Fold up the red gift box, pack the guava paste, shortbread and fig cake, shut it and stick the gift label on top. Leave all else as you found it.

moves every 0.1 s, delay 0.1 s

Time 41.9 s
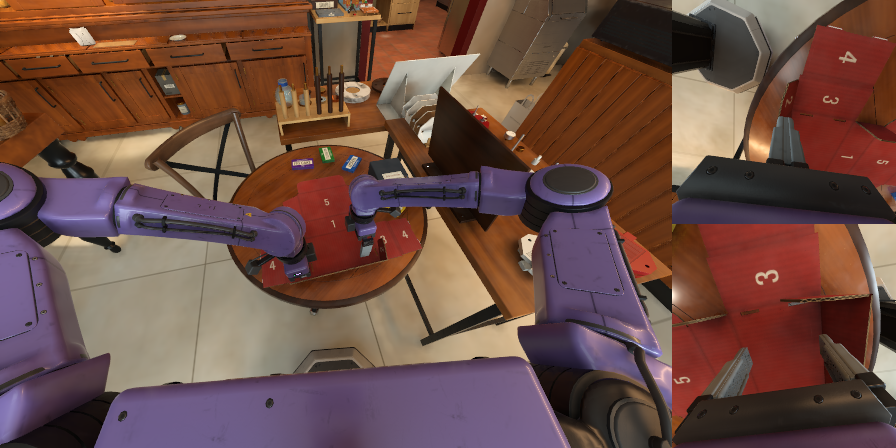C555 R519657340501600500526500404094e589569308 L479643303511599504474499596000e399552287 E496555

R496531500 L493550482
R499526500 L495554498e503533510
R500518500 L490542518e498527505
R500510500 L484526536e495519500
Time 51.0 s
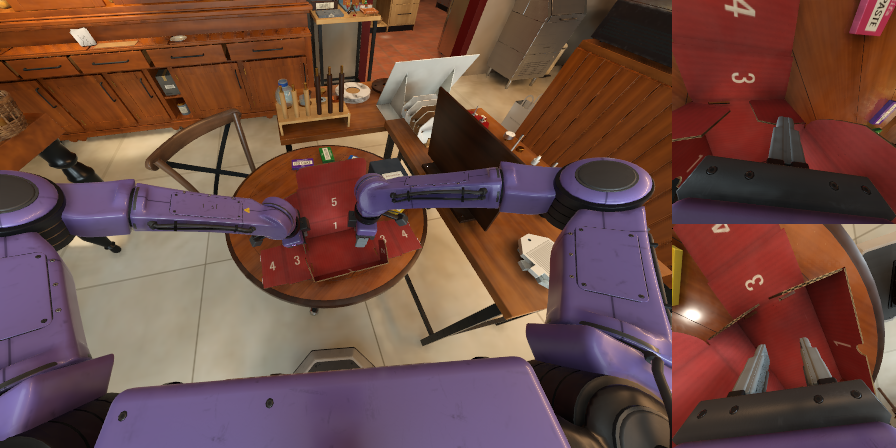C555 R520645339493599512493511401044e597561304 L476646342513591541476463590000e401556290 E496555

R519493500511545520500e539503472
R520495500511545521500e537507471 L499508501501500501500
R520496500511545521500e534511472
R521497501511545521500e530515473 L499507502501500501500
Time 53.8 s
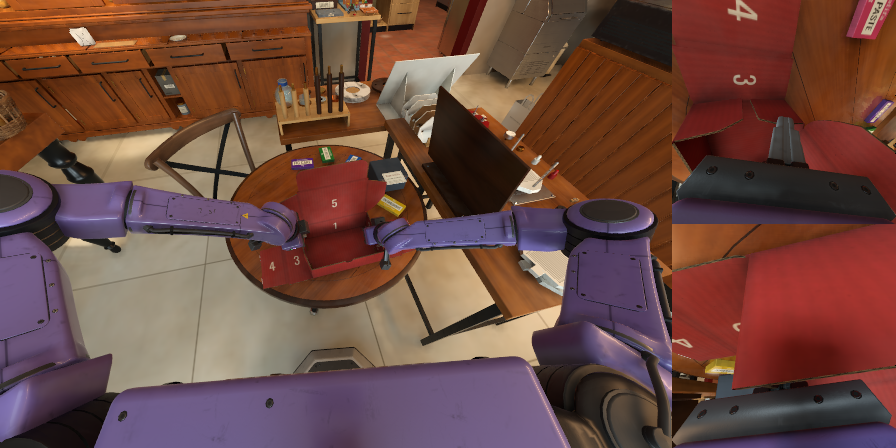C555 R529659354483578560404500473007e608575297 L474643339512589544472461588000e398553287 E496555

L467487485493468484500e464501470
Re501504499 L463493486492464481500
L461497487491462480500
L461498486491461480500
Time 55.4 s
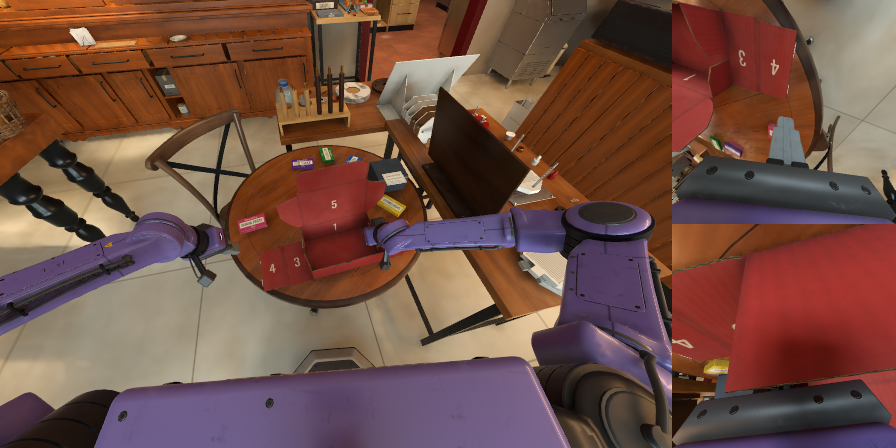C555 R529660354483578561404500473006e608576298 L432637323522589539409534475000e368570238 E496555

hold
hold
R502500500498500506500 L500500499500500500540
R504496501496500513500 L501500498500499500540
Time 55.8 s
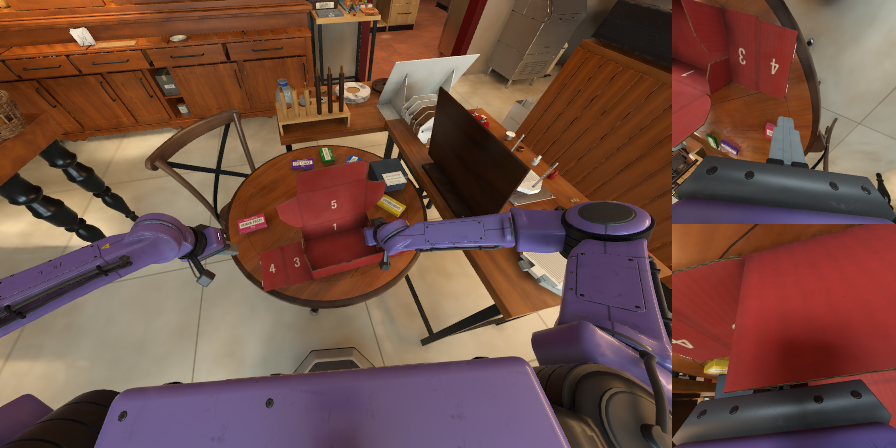C555 R529660354483578561404500473006e608576297 L432637323523590538410534474000e368570238 E496555

R505491501494500519500 L502500496500499500540
R506487501494500521500 L504500496500498500526
R506485501494499521500 L509503498
R505487502494499520500 L516505502
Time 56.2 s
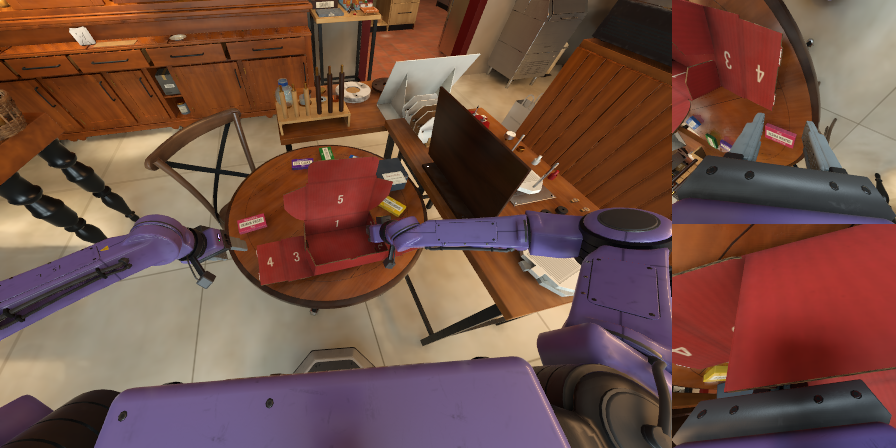C555 R530658354471577557405484473006e613575292 L432637321522590539410534473056e368571236 E496555

R504491502496500514500 L525502506e505485530
R502495502 L530498509e506483534
R500500500500500499500 L525498507e507487529
R497504499502500493500 L516501504
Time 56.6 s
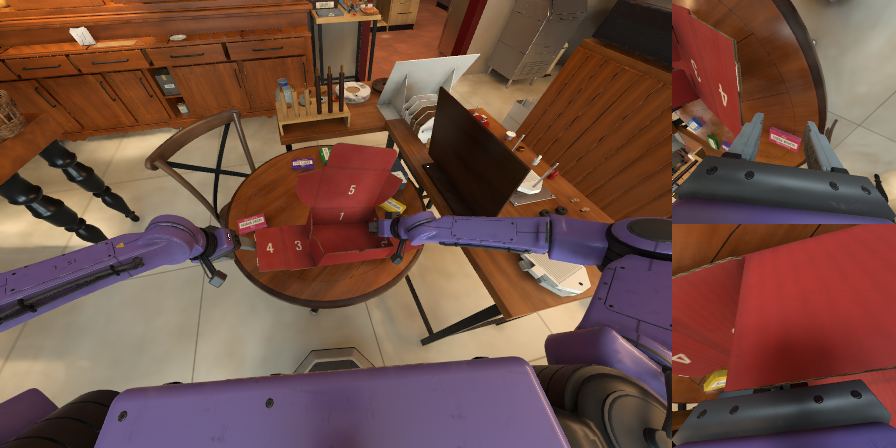C555 R532654355458574553409467474006e618574287 L439637323522590539410534472056e369566246 E496555

R495507498504500488500 L511502503500500501500
R492508497505500487500 L512503503
R493509498505499486500 L515505505500501502500
R494509499505499486500 L519507506
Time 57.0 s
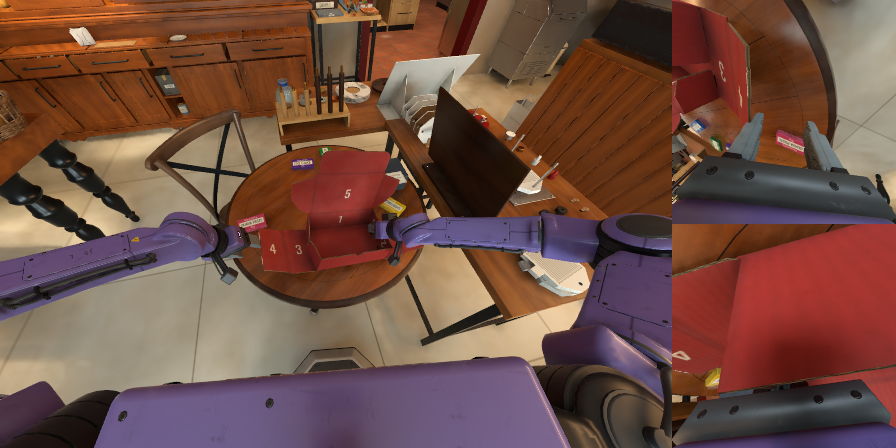C555 R531657355468576556406480474007e614575292 L443638324521590539410533472056e371564252 E496555

R495510499505499485500 L522510507499500502500
R495509498504499486500 L527509508499500502500
R496507498503499489500 L533501510
L539491512
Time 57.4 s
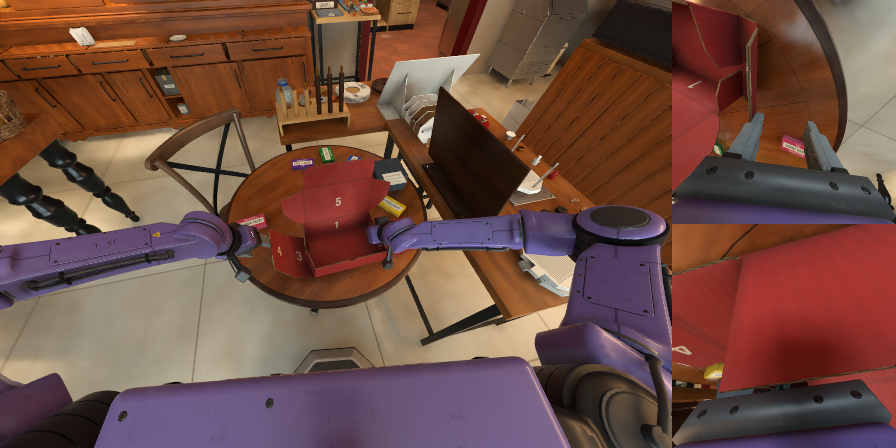C555 R530659354479578559404494473007e610576295 L449640326519590538409531472056e374561259 E496555

L543486513
L545485513e530484537
L544490513
L542495513
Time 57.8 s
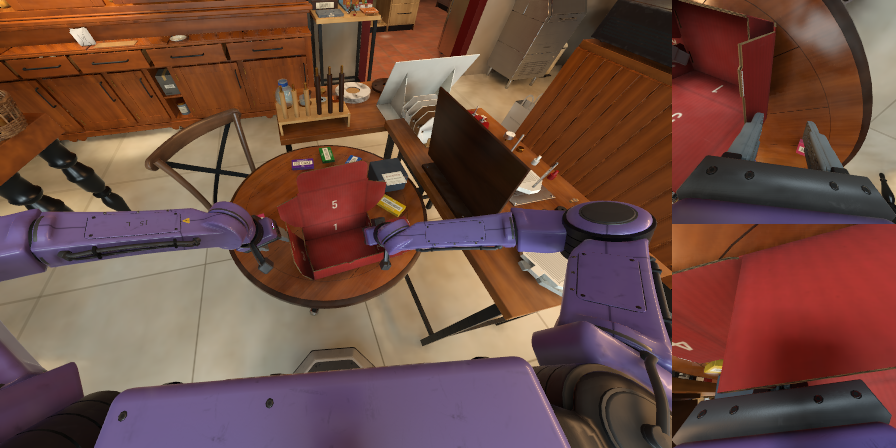C555 R529660354483578561404500473007e608576297 L461637330518591538409530472056e383555272 E496555

R500504499500500500500 L537503511503500498500
L531510510505499497500
L524518507508498497500
L519523506509497498500
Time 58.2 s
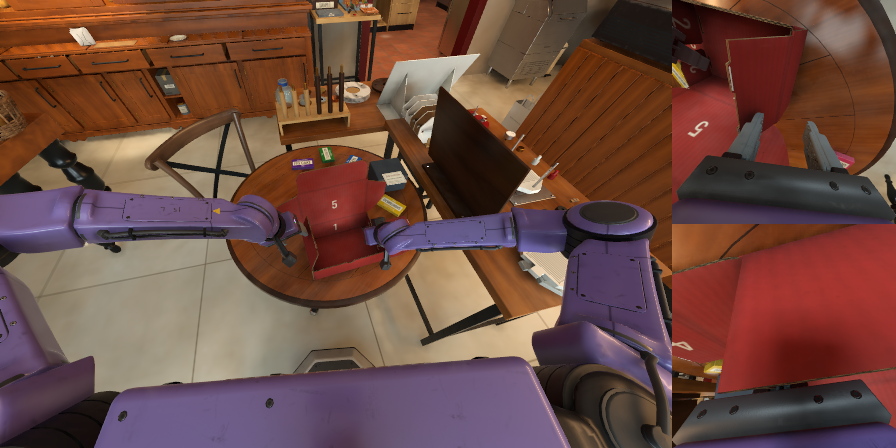C555 R529659354483578561404500473006e608576297 L474637334519589541410532472056e393554283 E496555

L516525505509497500500
L515525505508497501500e516520518
L513523504507497504500
L511520503506498506500
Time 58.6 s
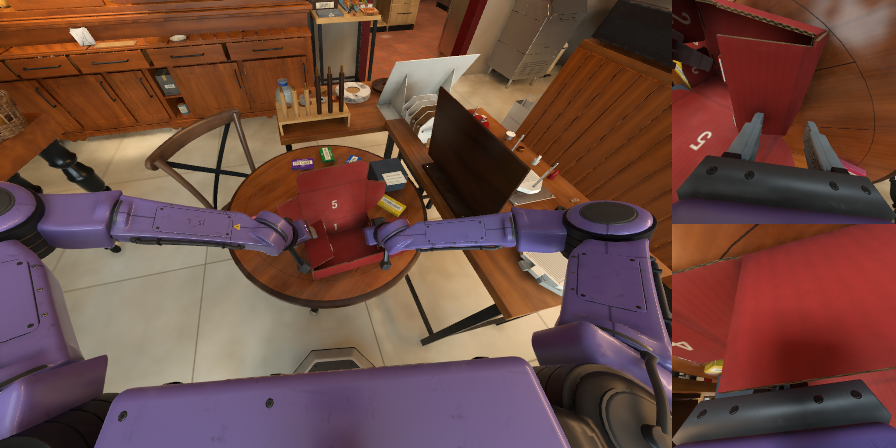C555 R529659354483578561404500473006e608576297 L479643336519585549411536472056e397557288 E496555

L508518502505498509500
L506517502503499510500
L504517501502499512500
L502516501501499512500
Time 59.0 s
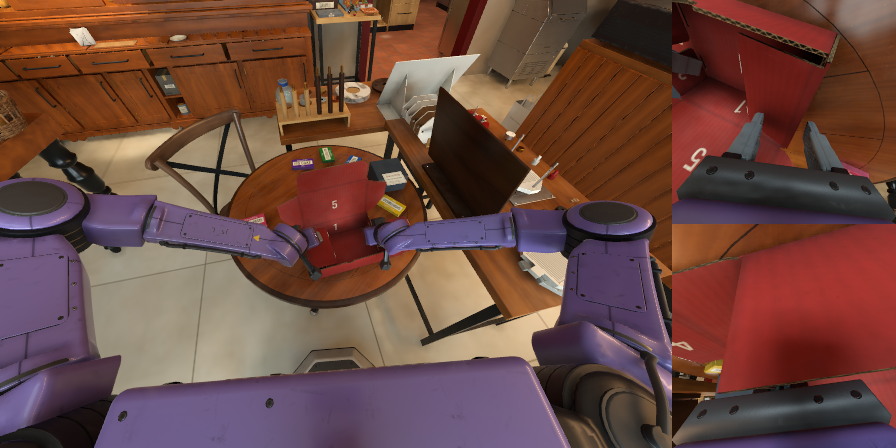C555 R529659354483578561404500473006e608576297 L482649336511583554409530472056e404561293 E496555

L499517500500499513500
L497516499499499514500
L495517499497500515500
L494516499497500514500
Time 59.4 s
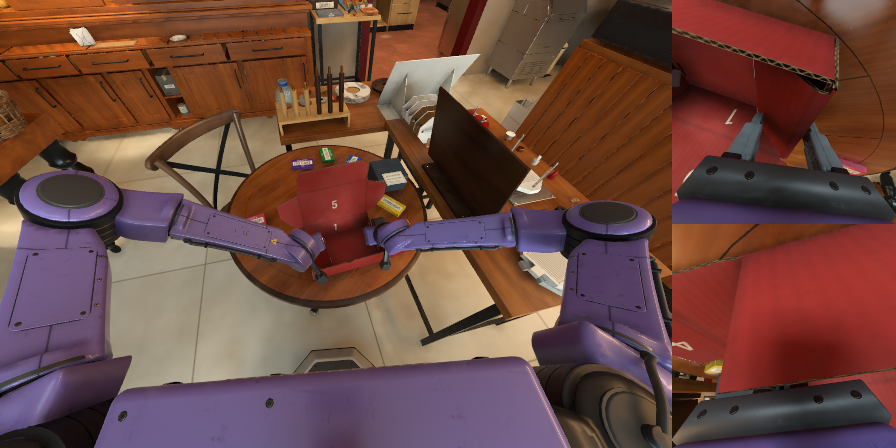C555 R529659354483578561404500473006e608576297 L482654336500584555406519471056e412562297 E496555

L495512499497500511500
hold
hold
hold
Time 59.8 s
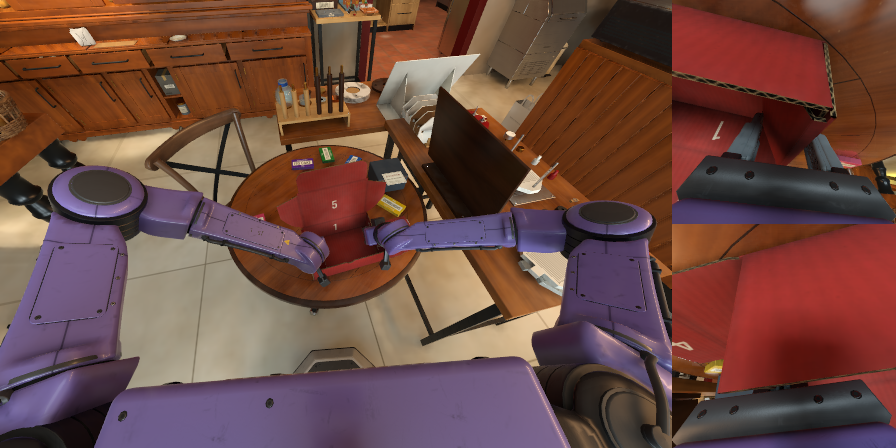C555 R529659354483578561404500473006e608576297 L480658336489585552405506471056e419562300 E496555

hold
L494503499498500506460
L489505497497500510460
L489505498497500510460
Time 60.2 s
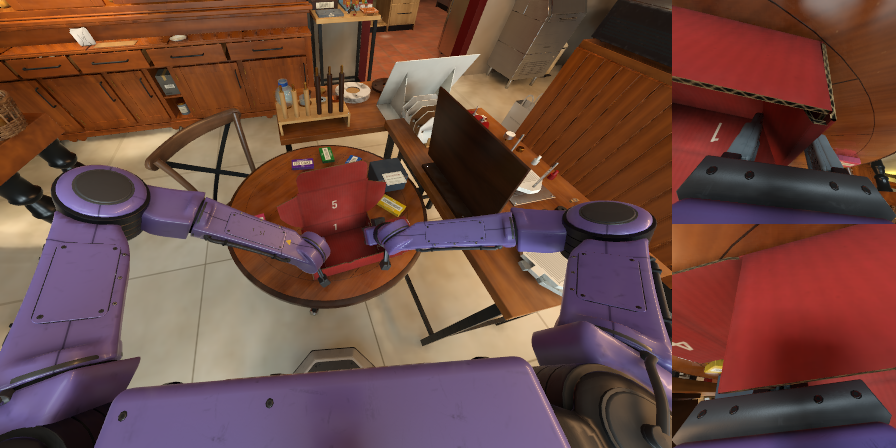C555 R529659354483578561404500473006e608576297 L480658336487585551405503470030e421561300 E496555

R500504500 L492504498497500507490
L495505499498500505491
L497505500498500503493
L498505500499500502493
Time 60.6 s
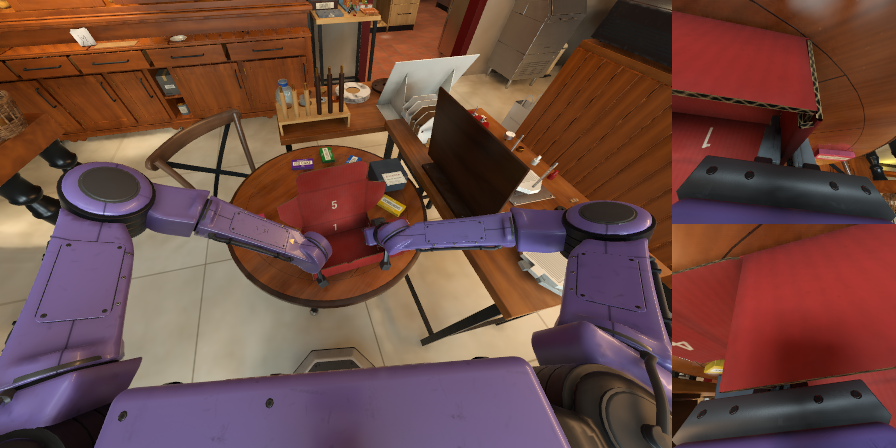C555 R529660354483578561404500473006e608576298 L478658335481585550404496471013e422561300 E496555

L498505500499500502493e501505501
hold
hold
hold
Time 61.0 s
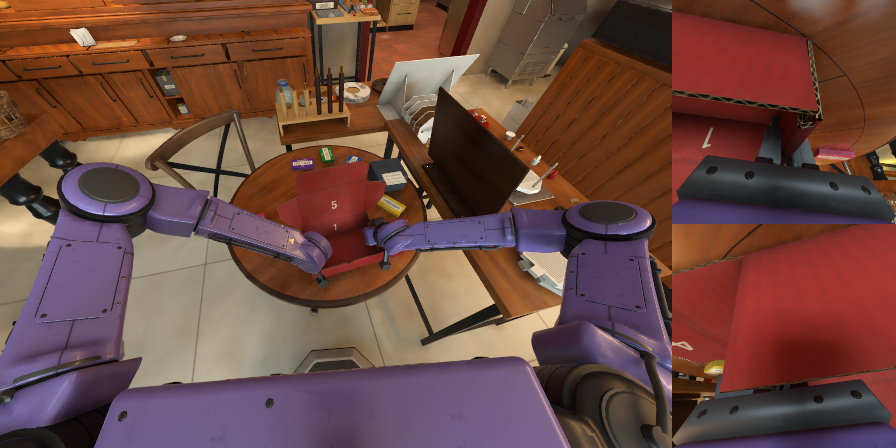C555 R529659354483578561404500473006e608576298 L478658335482585550404497471013e421561300 E496555

hold
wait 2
L497509500499500502508
L497513500
L498517500
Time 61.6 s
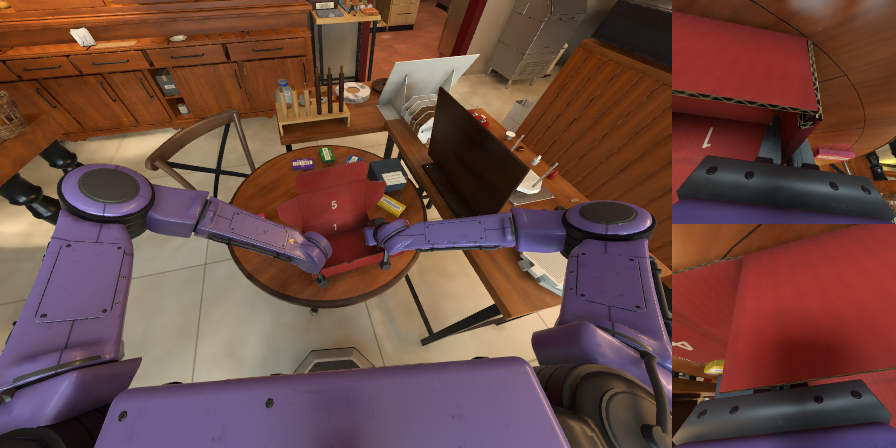C555 R529659354483578561404500473006e608576298 L478658335482585550404497471014e421562300 E496555

L498520500499500500508
L498521500
L498520501500500500500
L497519501
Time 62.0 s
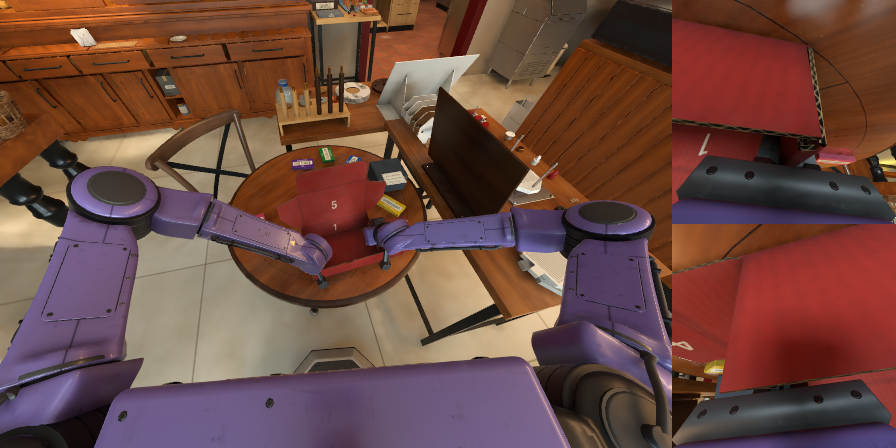C555 R529660355483578561404500473006e608576298 L478661335482585549405497470015e421563301 E496555

L497517502
L497512502502500501500
L497507503503500501500
L497503503504500500500
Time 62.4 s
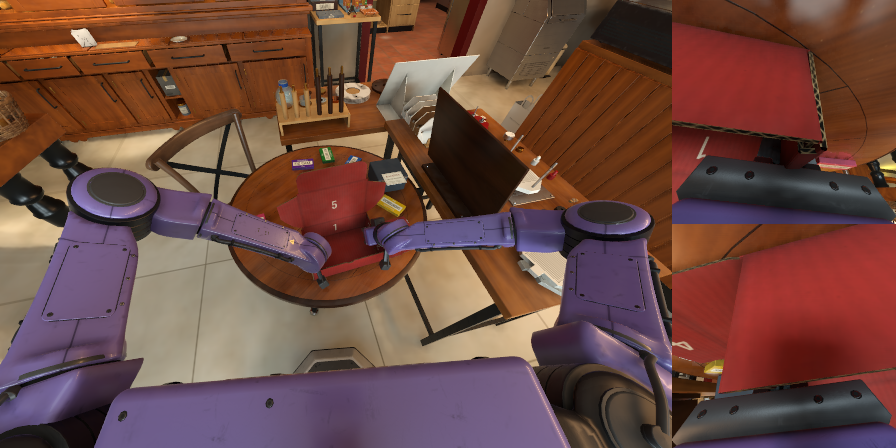C555 R529660355483578561404500473006e608576298 L478662335483587547405498470014e421564301 E496555

L497500503
L497499503504501500500
hold
L498500502503501500500
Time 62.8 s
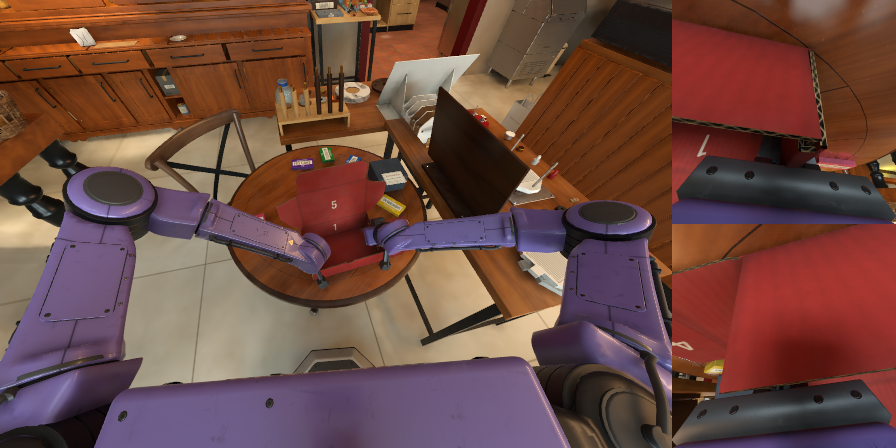C555 R529659354483578561404500473006e608576298 L478661335484586548405499470014e421563300 E496555

L498501502
hold
hold
R500500501
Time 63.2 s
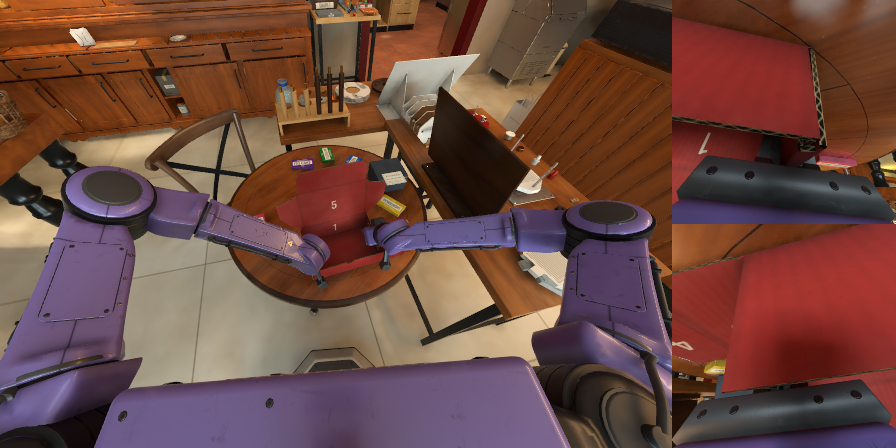C555 R529659354483578561404500472006e608576297 L478661335484585550405500470014e420563300 E496555

hold
hold
hold
R500500500500500500540 L499502501501500500490
R500502500500500500540
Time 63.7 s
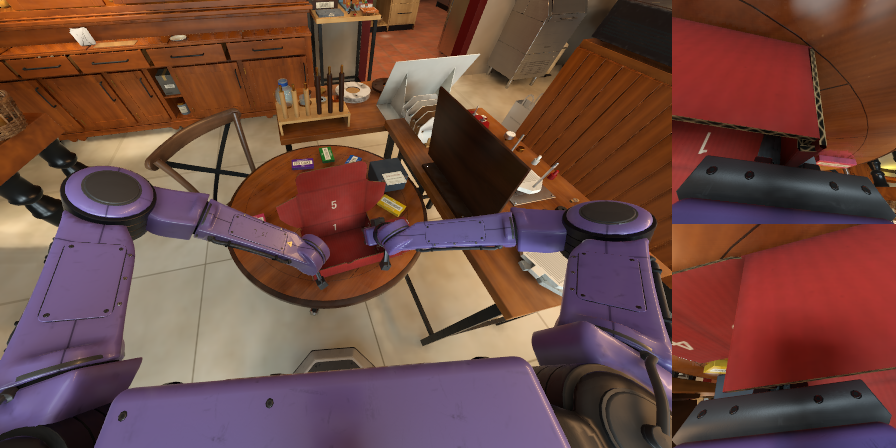C555 R529659354483578560404500472009e608576297 L478661335484585550405500470014e420563300 E496555

R500503500500500500532
R500504500
hold
hold
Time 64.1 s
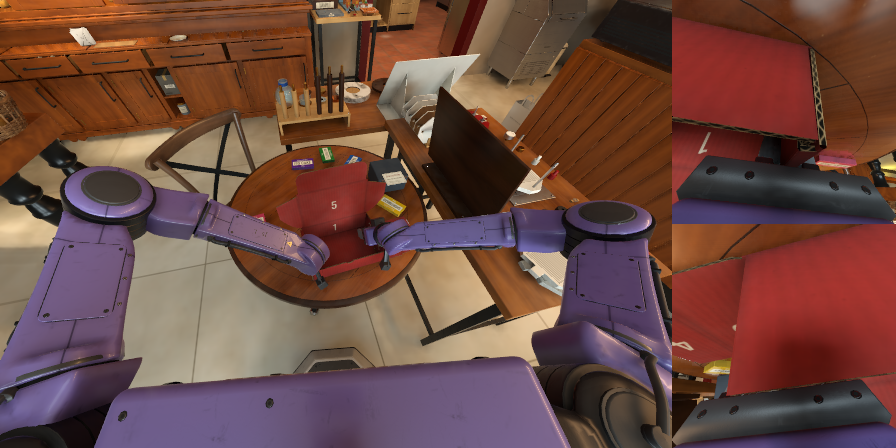C555 R529660354483578560404500472056e608576297 L478661335484585550405500470013e420563300 E496555

R500501499
R503486490499499500500
R506466478498499499500
R511446473496498499500
R515436473494498499500
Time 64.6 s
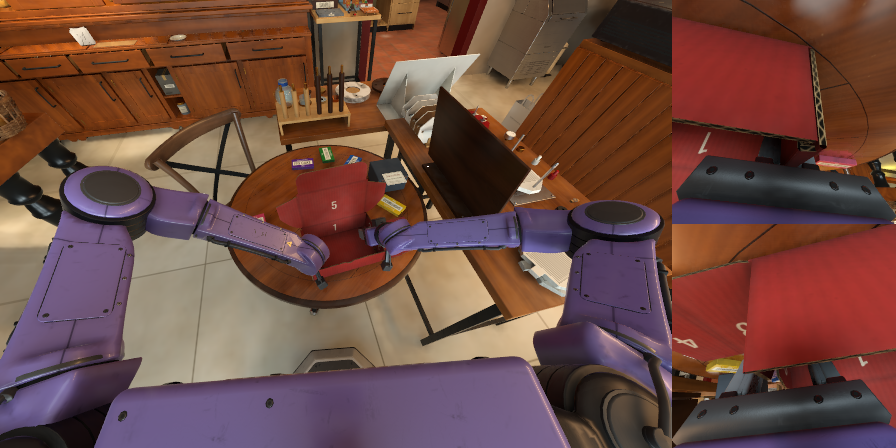C555 R530655351483579559404500472056e612571294 L478661335485585550405500470013e420563300 E496555

R522432486490498500500e530469465
R529431501488499501500e527472464
R534429514485499502500e522476467
R536427522484499503500e516479473
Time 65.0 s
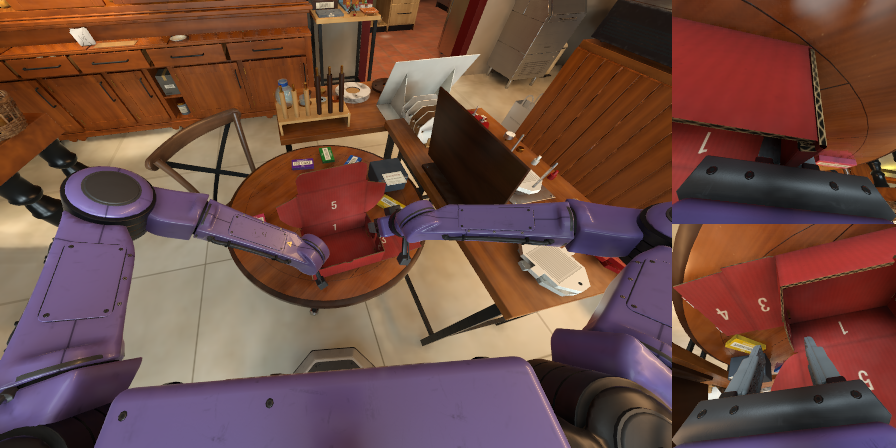C555 R538634347482584551404498471056e621562283 L478661335485585550405500470013e420563300 E496555

R537425525484498503500
R537425525484498504500
R537433524484498504500
R537446523486498503500
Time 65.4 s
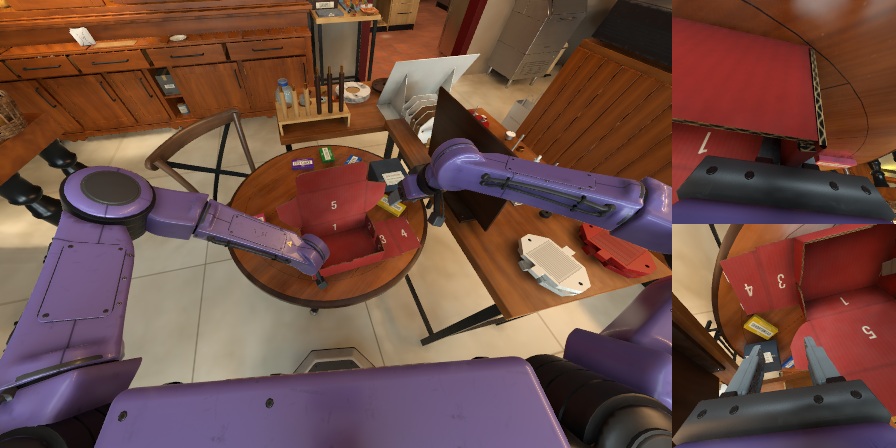C555 R549612354480591536405490471056e623556278 L478661335484585550405500470013e420563300 E496555

R537481521489499502500
R538519518
R539551515497500501500e507521497
R540568513e508527497
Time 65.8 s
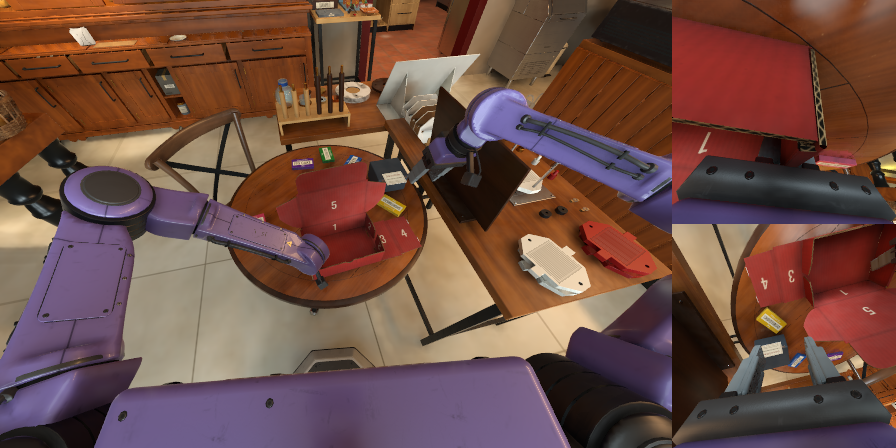C555 R561607361477594526406485471056e623557278 L478661335485585550405500470013e420563300 E496555

R531557509e507522496
R519537505e504514498
R508516502
hold
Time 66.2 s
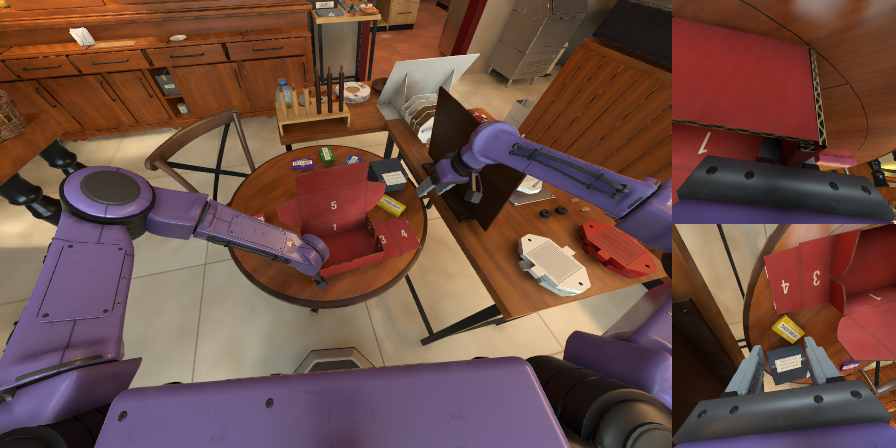C555 R569623363476594525406484471056e624562278 L477661335484585550405500470013e420562300 E496555

hold
hold
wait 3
R500499499
hold
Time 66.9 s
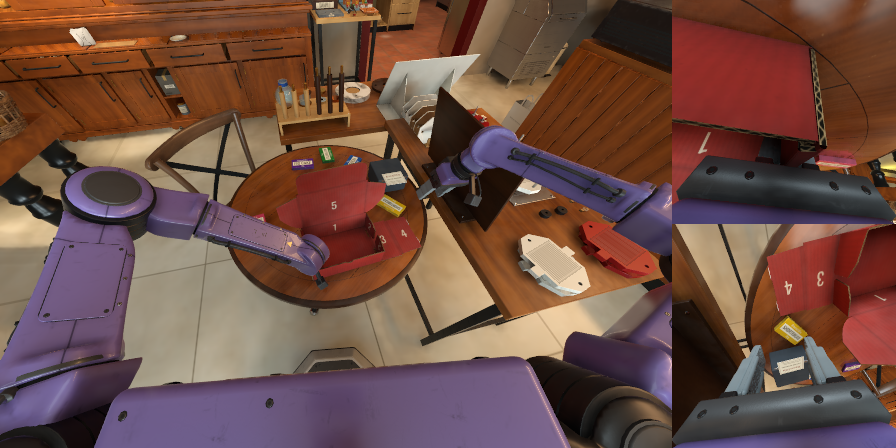C555 R570624364477594525406484471056e625563277 L478661335484585550405500470013e420563300 E496555

hold
hold
hold
L498502500503500494500
L497501500505500487500
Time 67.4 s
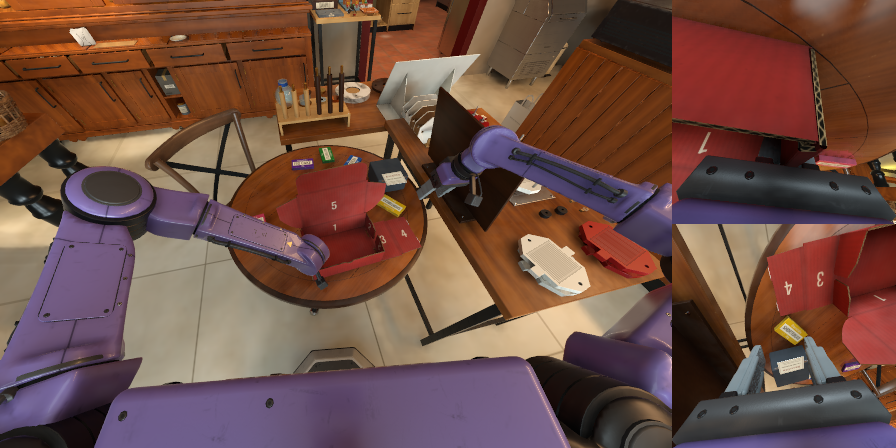C555 R570624363477594525406484471056e625563277 L477661335485585550405501470013e420563300 E496555

R500500500500499500500 L497501500507500481500
L496500500508500479500
L497499500508500478500
L497499499508501478500
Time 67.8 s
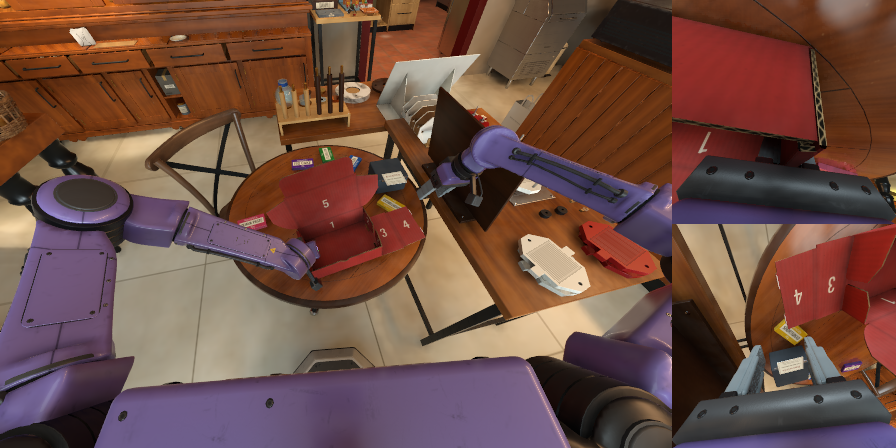C555 R570624363476594525406484470056e625563277 L477661335500584555407520470013e412564297 E496555

R497502499 L498498499508501480500e461520479
R493503498 L498498498506501482500e461525477
R490505497 L498498499506500484500e464528475
R487504496 L497499499505500485500e467529474
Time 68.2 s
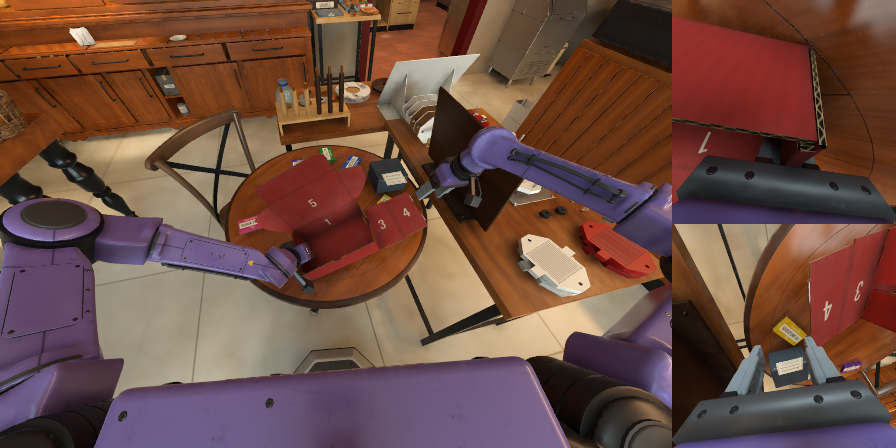C555 R569624363476594525406484470056e625563277 L476661334517577561413540473013e400569291 E496555

R480500494
R474496492 Le487513488
R478500493 L500500501499500504500e502505501
R488507496 L502500501496500513500e516498513
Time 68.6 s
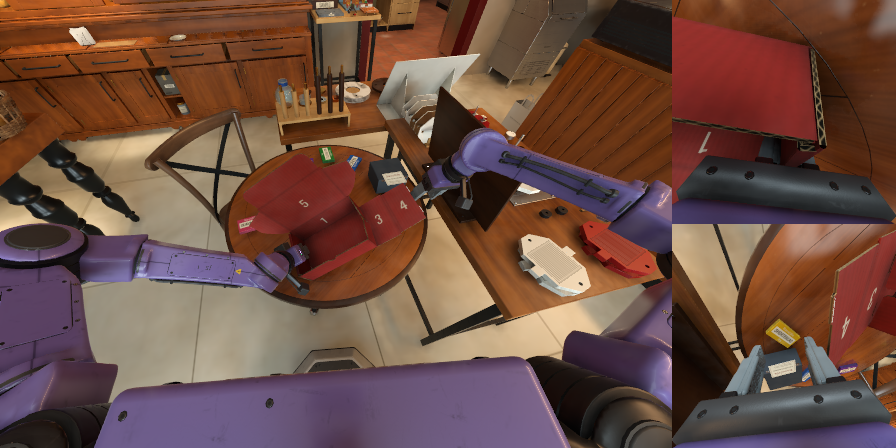C555 R563624361476594525406484470056e624562278 L475661334525573564417550475013e392576285 E496555

R496518498498499504500 L504500502494500519500
R497526499497499508500 L506500502493500522500
R495531498497500510500 L506501502493500523500
R491532498497500509500 L504502501493500524500
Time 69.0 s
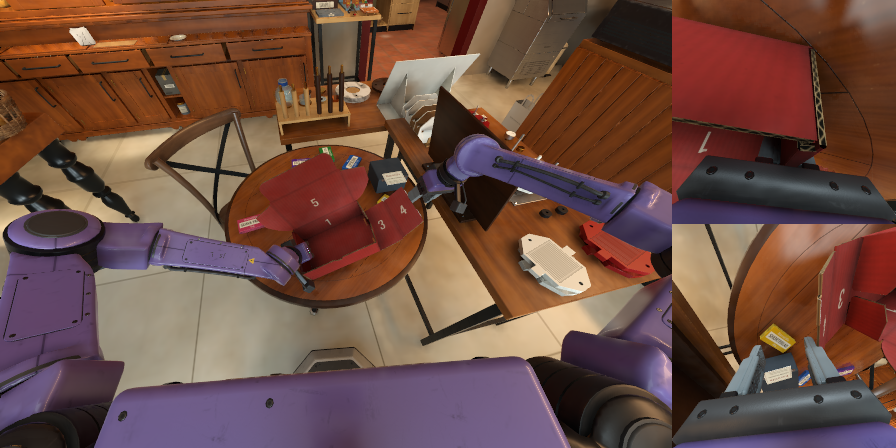C555 R561630360471593523407478470056e623564280 L476660335507582557408528472013e401573292 E496555

R486533496498500508500 L504502501493500524500
R481530494498500507500 L503503501494500523500
R473515491 L503503501496500517500
R465499489499500503500
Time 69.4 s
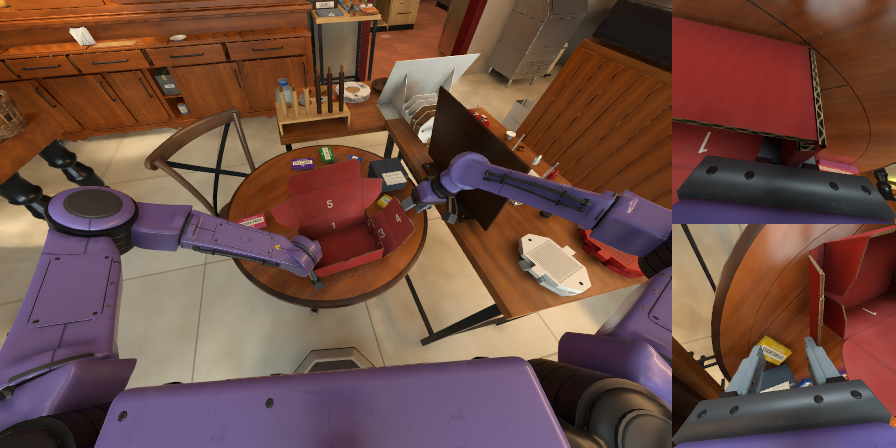C555 R556639359464591521409470471056e622566281 L477661335488585551404504471013e413569298 E496555

R458488487
R456486486e490492512 L500502500
R456490486e489495514
R459495487e488496514 Le501503502
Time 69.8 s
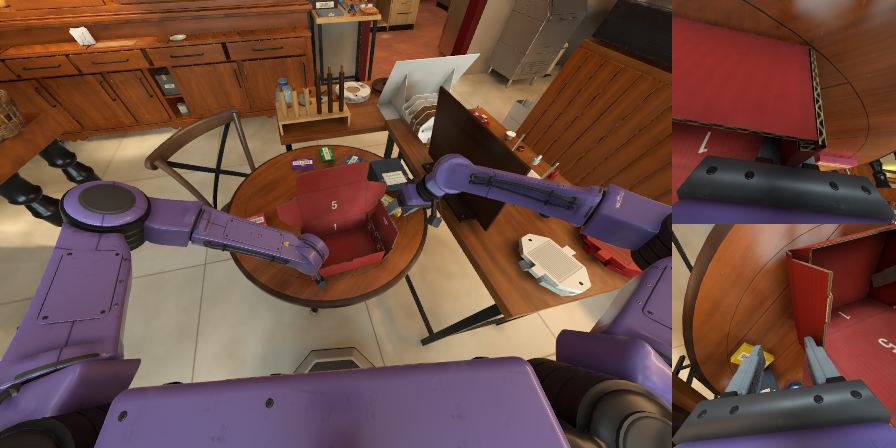C555 R543635355463591521409469471056e620564285 L478661335485585550404501471013e416569299 E496555

R464503489501500503500
R469510490503501505500
R476518492504502506500
R481523494506503506500
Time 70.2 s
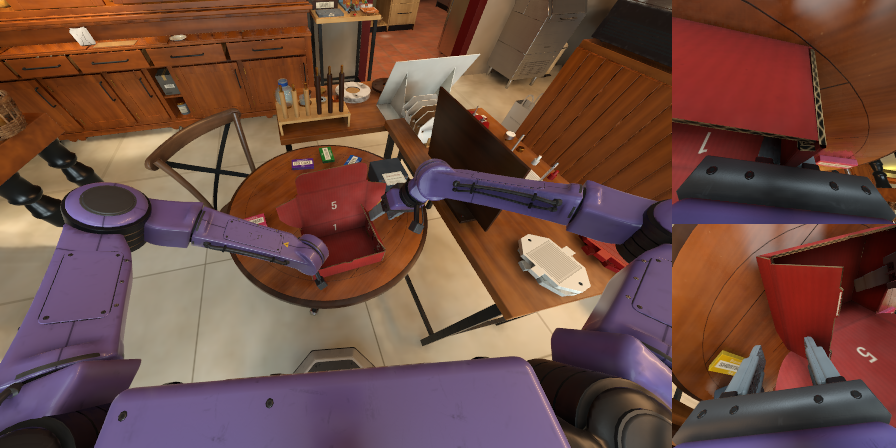C555 R533637351460589523410467471056e617565288 L478661335485585550404501471013e415569299 E496555

R484525495507503505500
R485524495508503504500
R487522495508502501500
R489520495509502499500
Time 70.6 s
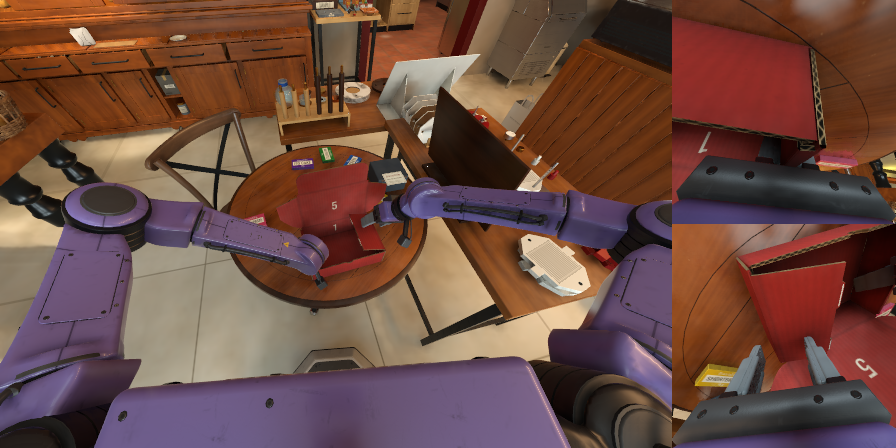C555 R529644350457585530411465472056e617566289 L478661335485585550404500471013e415569299 E496555

R492518496509502496500
R494517497509502494500
R497516499508501492500
R498516500508501491500
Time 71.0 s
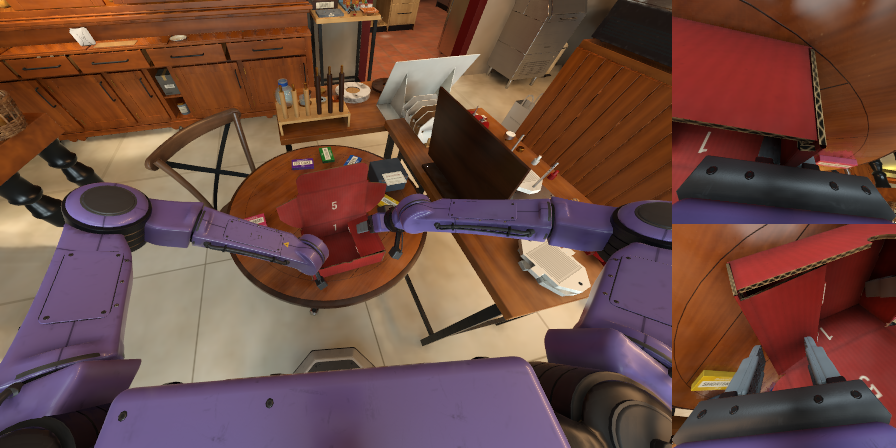C555 R526649349461583539409471471056e615568291 L478661335485585550404501471013e415569299 E496555

R501516501507501489500
R503516502507501488500
R505516502506501487500
R506515503505500487500
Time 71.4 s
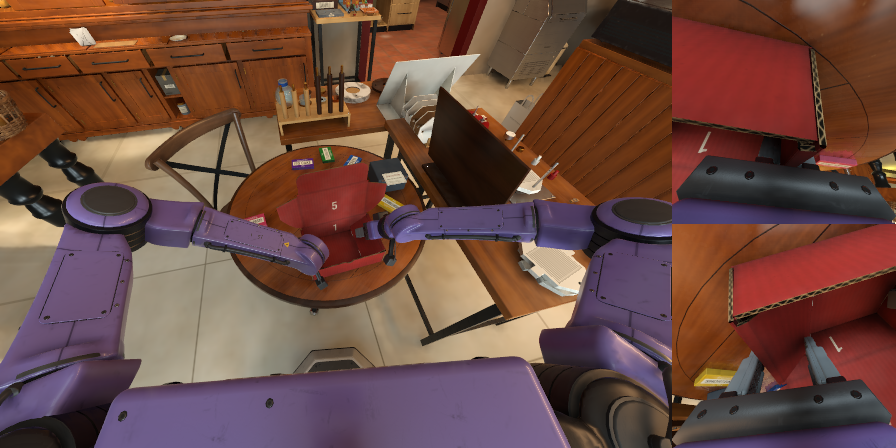C555 R526654349471584546406483470056e612570294 L478661335485585550404500471013e415569299 E496555

R505512502504500490500
hold
R501504501501500497500
hold
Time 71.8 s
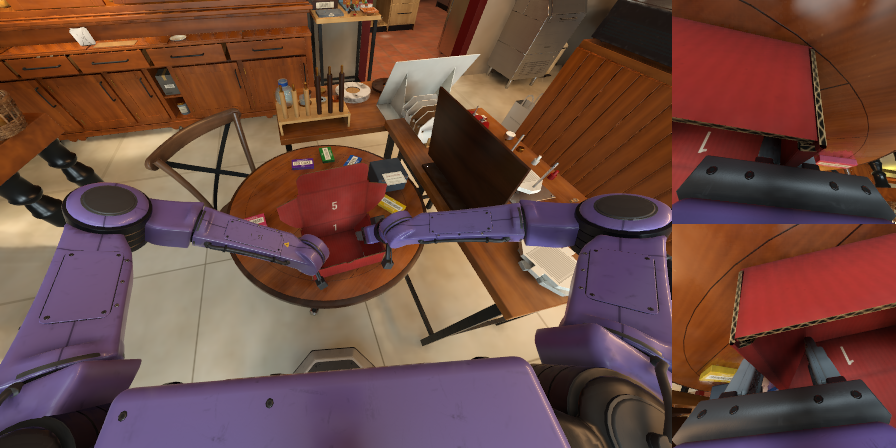C555 R527657349479584549405494470056e609571297 L478661335485585550404501471013e415569299 E496555

hold
hold
R506503502502500494460
R511505504503500489460
R511505504503500489460
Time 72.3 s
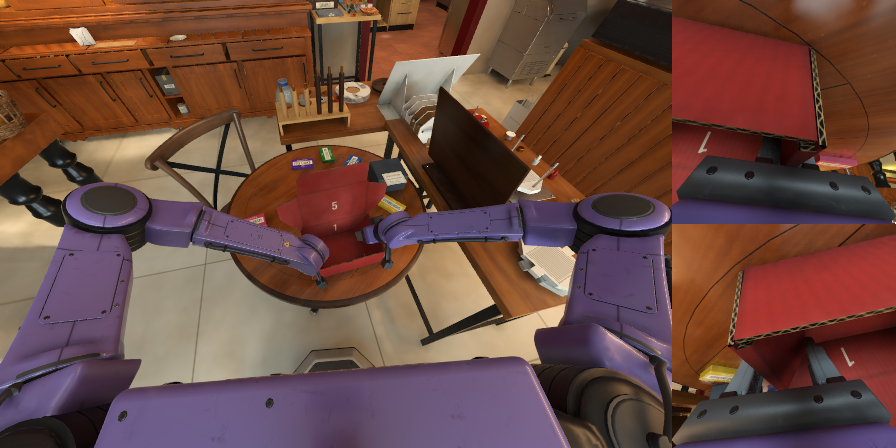C555 R528658350481585550405497469039e607571298 L478661335485585550404500471013e415569299 E496555

R508504503502500493471
hold
hold
R501507500
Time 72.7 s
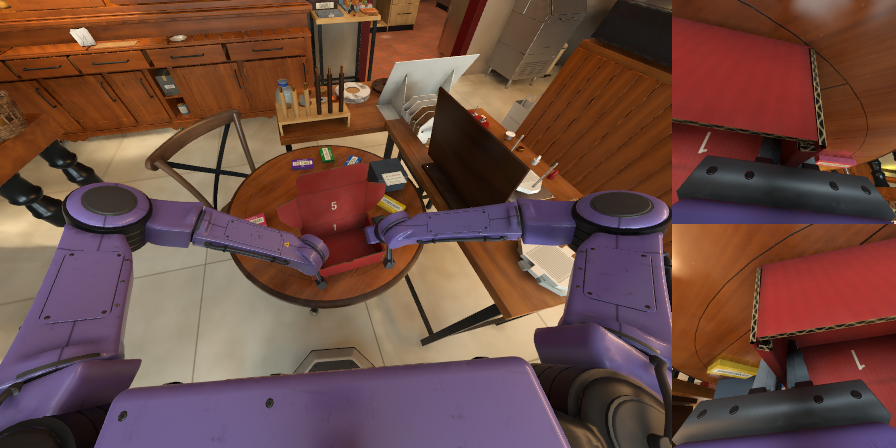C555 R530658351485584552405502469013e607571298 L477661335485585550405500470013e415570299 E496555

hold
hold
hold
R501511500500500497508
R501515500500500498500
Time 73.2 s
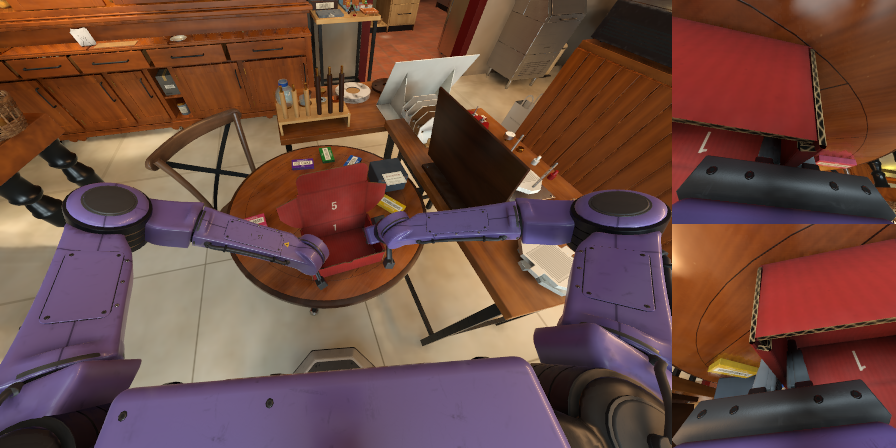C555 R530658351486584552405503470013e607571298 L478661335485585550404500470013e415570299 E496555

R501519500
R500520500499500499508
R501522500499500499500
R500519500
